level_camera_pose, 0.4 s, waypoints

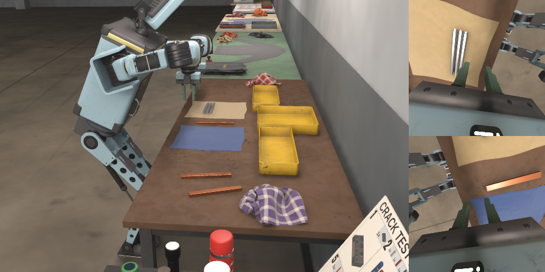R -82 571 1945, 0 100 0, 99 0 -12, 34. L -55 568 2136, 1 100 0, -99 1 12, 35. Base. Camera 701, -1 37 93, 100 1 0
R480643736500600500599500488034 L486642784501600500401501512035 B500500500

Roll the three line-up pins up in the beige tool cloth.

B500552500
